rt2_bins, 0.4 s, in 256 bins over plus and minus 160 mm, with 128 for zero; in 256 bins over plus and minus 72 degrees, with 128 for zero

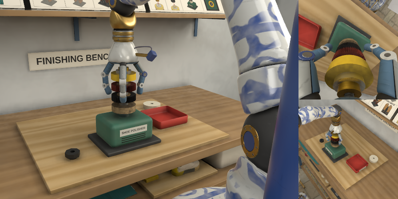R 551 33 166, -1 0 -100, -7 100 0, 89, tips 0 -53 147, 45 26 147, -46 26 146. Base. Camera -166 352 393, 83 -47 -30, -49 -87 2

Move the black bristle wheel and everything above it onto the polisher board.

0 127 128 128 128 128 128 113 128 132 128 125 126 128 132 126 128 128 128 128
